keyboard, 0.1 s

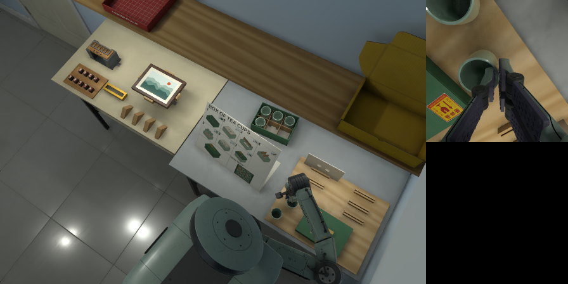R 249 1686 413, 0 100 -1, -29 0 96, 4. Base. Camera 1763, -6 92 39, 100 7 0

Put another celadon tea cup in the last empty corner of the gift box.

> r7 x4
